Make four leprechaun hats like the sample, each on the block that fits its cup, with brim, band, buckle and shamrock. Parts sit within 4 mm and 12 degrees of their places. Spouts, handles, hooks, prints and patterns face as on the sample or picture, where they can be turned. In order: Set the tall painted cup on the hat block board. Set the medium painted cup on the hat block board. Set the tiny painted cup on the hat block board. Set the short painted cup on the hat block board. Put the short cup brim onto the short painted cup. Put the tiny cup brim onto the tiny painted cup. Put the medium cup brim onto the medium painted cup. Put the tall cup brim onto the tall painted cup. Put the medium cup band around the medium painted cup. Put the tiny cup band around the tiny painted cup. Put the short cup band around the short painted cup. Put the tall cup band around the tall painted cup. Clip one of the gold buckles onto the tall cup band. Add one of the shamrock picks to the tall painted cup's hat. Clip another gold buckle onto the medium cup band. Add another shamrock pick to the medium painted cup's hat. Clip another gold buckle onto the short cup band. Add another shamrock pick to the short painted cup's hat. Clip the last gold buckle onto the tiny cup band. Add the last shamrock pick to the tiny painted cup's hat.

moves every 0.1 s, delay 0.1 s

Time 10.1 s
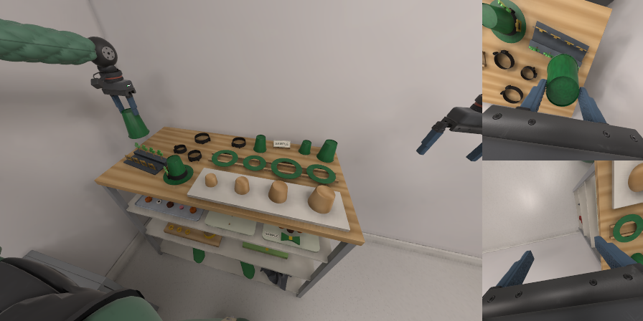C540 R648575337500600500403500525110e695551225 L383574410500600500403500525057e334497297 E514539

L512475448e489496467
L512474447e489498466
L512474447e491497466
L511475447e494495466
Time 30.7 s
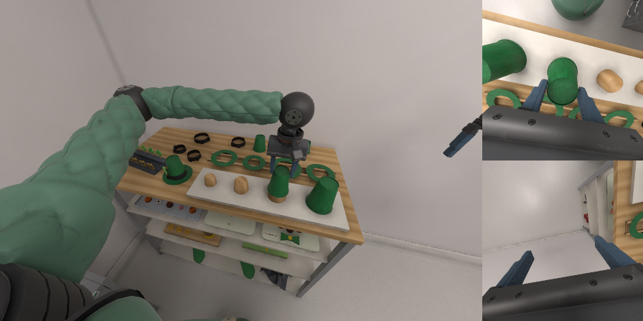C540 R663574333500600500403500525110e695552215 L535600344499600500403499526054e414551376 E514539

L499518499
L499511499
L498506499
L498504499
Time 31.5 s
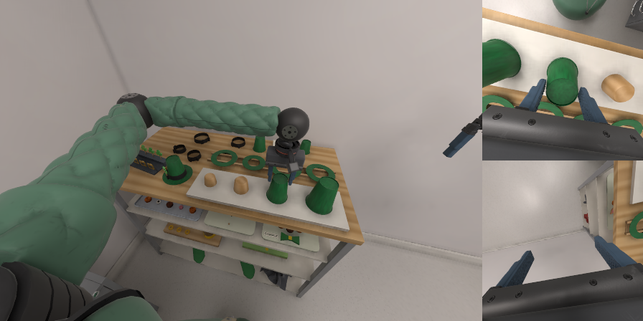C540 R663575333500600500403500525110e695552215 L535608344500600500403500526068e413557376 E514539

L499498499
hold
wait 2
L499493500
L500487501
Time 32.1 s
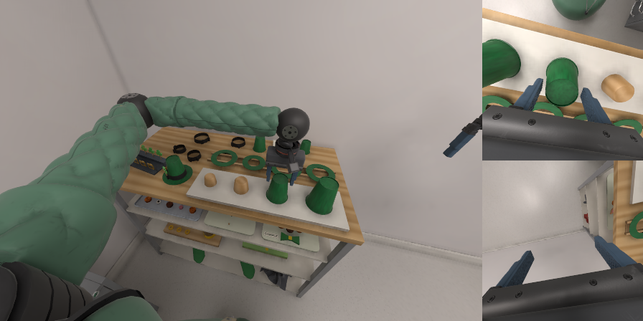C540 R663574333500600500403500525110e695552215 L535608344500600500403500526069e413557376 E514539

L504480506
L508477513500500500493
L516478526e514489503
Re500500507 L523483537e520491503
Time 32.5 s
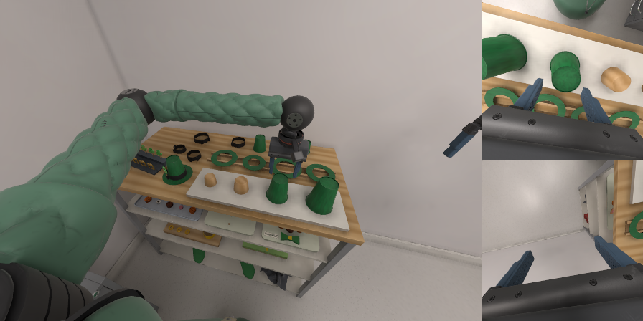C540 R663575333500600500403500525110e695552215 L538600348500600500403500526069e415553377 E514539

L527490543e524496504
L529497545e528502504
L530497546
L528501544
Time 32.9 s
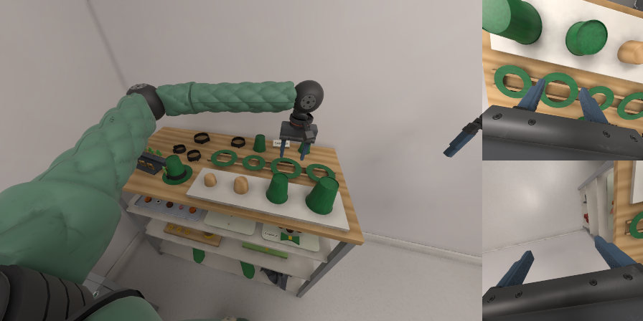C540 R663574333500600500403500525110e694552215 L548597364500600499403500526062e423550378 E514539

L528502545
L528503545
L528505544e534502502
L528506545
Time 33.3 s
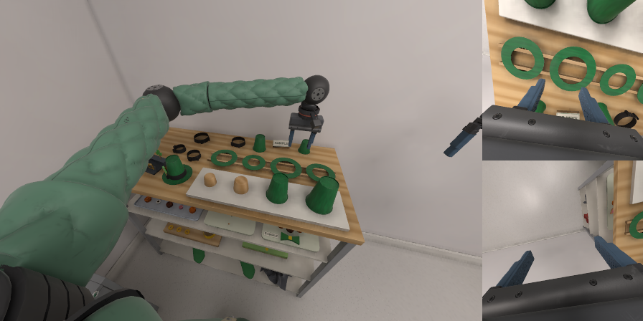C540 R662574333500600500403500525110e694551215 L560598382500600499403500526062e434551379 E514539

L528506545
L528508543
L528509543
L527512542e546508497
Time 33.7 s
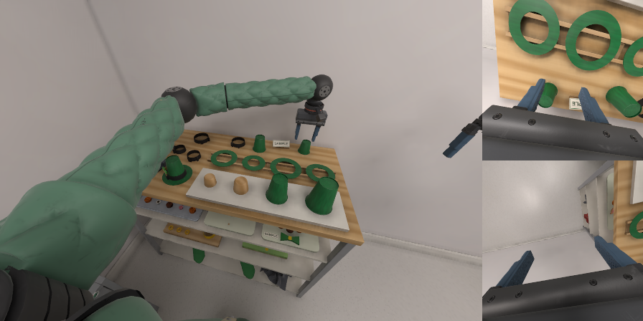C540 R662575333500600500403500525110e694552215 L574602403500600499403500526062e448553379 E514539

Re500501506 L525515540e545508495
L521517534e540509494
L514519523e531515495
L506513511e520510497
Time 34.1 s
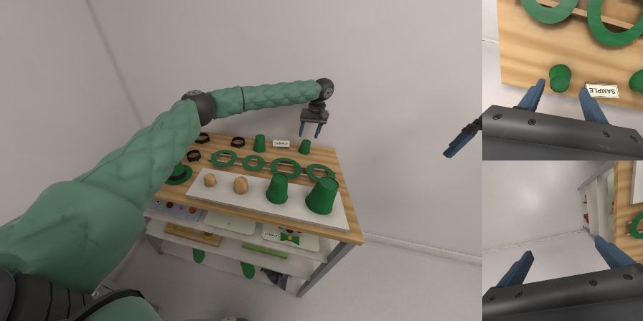C540 R662575333500600500403500525110e694551215 L584609419500600499403500526062e463555377 E514539

L501507503e512508497
hold
hold
hold
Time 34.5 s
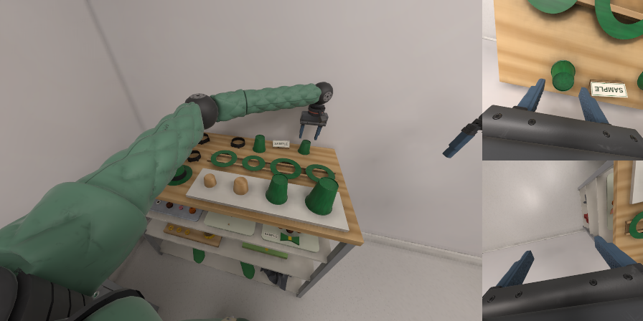C540 R662575333500600500403500525110e694552214 L586613421500600500403500526062e465557377 E514539

L498504498
L498510497
L498516497
L499517498
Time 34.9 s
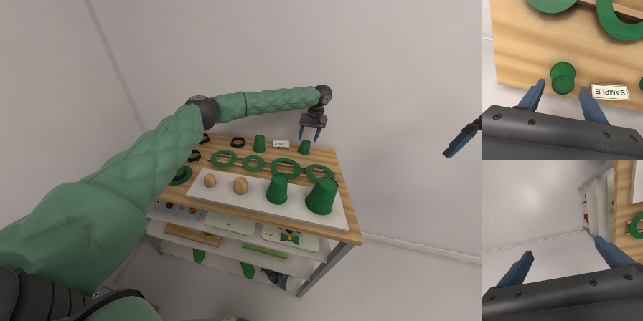C540 R662575333500600500403500525110e694552215 L585616420500600500403500526062e465559377 E514539

L499513499
L499508499
hold
hold
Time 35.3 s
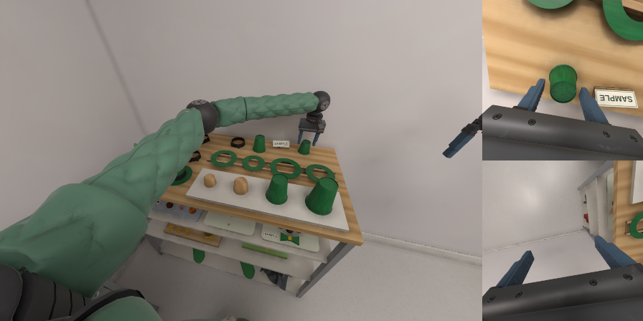C540 R662575333500600500403500525110e694552214 L585621420500600500403500526062e465562377 E514539

L498498499500500500481
hold
hold
L499498500
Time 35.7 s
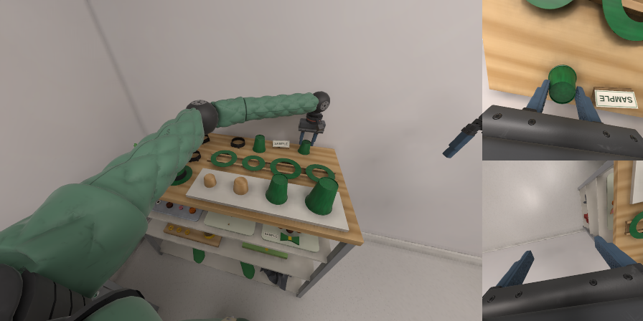C540 R662575333500600500403500525110e694552215 L585621420500600500403500526045e465563377 E514539

hold
hold
L499498499501500500497
hold
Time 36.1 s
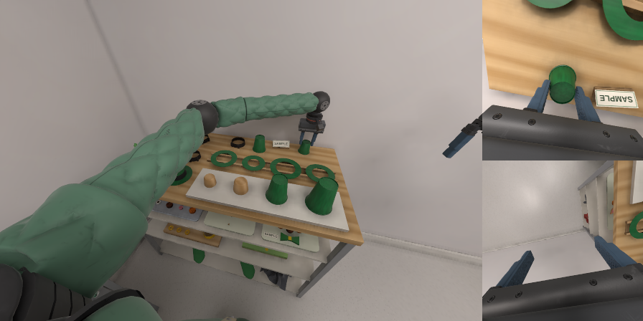C540 R662575333500600500403500525110e694552215 L585621420500600500403500526044e465563377 E514539

hold
L498492499500500500496
L497484498500500500509
L491474495500500500490e499490500
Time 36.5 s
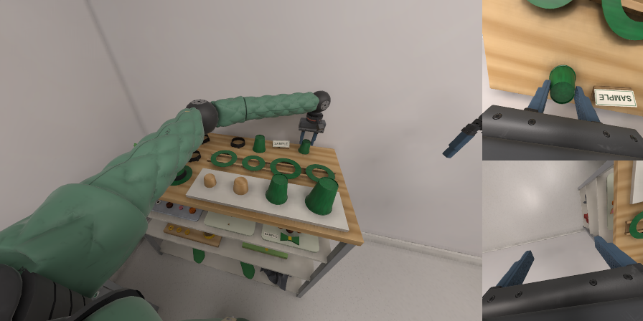C540 R662575333500600500403500525110e694552214 L585620420500600501403500526043e465562377 E514539

L482469491e489487502
L469468485e473486503
L458471480
L451479477
